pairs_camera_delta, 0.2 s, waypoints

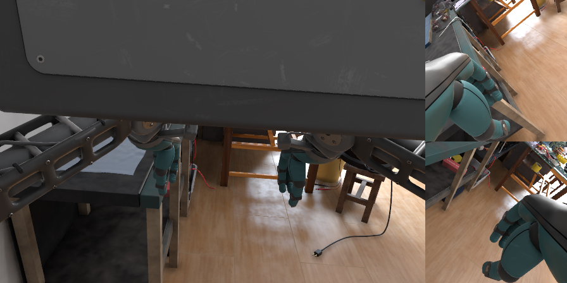R 150 101 631, -6 91 42, -9 -42 90, 30, tips 15 24 124, 21 70 125, 4 70 125, -12 71 122. L -91 80 631, -6 91 42, -14 41 -90, 31, tips 15 -24 124, 21 -70 126, 4 -70 125, -12 -71 122. Base. Camera 1097, 6 -91 -42

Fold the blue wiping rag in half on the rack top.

R: position x=+0 y=-1 z=+1 grip=+1 thumb thumb_x=+0 thumb_y=+0 thumb_z=+0 index index_x=+0 index_y=+1 index_z=+0 middle middle_x=+0 middle_y=+0 middle_z=+0 ring ring_x=+0 ring_y=+0 ring_z=+0 | L: position x=+0 y=-1 z=+1 grip=+1 thumb thumb_x=+0 thumb_y=+0 thumb_z=+0 index index_x=+0 index_y=+0 index_z=+0 middle middle_x=+0 middle_y=+0 middle_z=+0 ring ring_x=+0 ring_y=+0 ring_z=+0 | base forward=+14 left=+0 turn_left=+2.5
